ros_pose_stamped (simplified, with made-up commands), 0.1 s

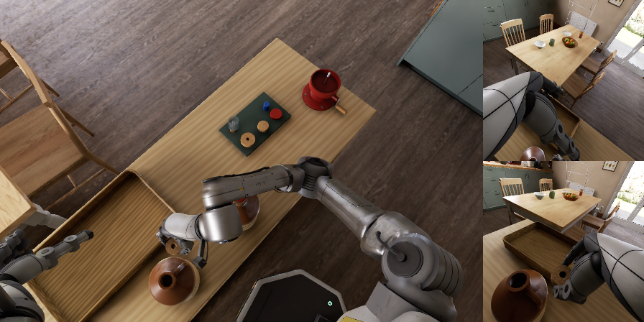R 556 -34 253, -2 39 -92, 100 5 0, 22, tips 14 24 134, 16 77 135, 7 48 67, -11 47 60. L 649 49 633, 22 -70 -68, -78 -54 30, 104, tips 9 10 133, 25 -112 135, 7 -113 135, -11 -113 131. Camera 369 -45 1135, 17 -32 -93, -86 -51 2
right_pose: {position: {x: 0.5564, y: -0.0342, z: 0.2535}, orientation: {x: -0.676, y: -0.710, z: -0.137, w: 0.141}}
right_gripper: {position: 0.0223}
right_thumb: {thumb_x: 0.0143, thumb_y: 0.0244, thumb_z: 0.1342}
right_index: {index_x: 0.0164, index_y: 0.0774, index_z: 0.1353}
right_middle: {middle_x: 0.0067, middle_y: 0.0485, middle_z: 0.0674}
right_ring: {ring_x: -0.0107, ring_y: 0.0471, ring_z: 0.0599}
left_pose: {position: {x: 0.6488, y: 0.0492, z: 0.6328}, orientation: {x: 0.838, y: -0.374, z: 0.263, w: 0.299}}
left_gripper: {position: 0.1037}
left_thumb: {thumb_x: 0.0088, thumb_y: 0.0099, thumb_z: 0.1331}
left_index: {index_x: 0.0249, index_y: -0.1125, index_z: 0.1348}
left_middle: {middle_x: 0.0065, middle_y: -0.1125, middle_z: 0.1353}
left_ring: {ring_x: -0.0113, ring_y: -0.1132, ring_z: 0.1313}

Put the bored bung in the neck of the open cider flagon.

right_pose: {position: {x: 0.5471, y: 0.0017, z: 0.2545}, orientation: {x: -0.658, y: -0.727, z: -0.133, w: 0.145}}
right_gripper: {position: 0.0068}
right_thumb: {thumb_x: 0.0143, thumb_y: 0.0424, thumb_z: 0.1302}
right_index: {index_x: 0.0184, index_y: 0.0597, index_z: 0.1313}
right_middle: {middle_x: 0.0067, middle_y: 0.0485, middle_z: 0.0673}
left_pose: {position: {x: 0.6487, y: 0.0496, z: 0.6329}, orientation: {x: 0.837, y: -0.374, z: 0.263, w: 0.299}}
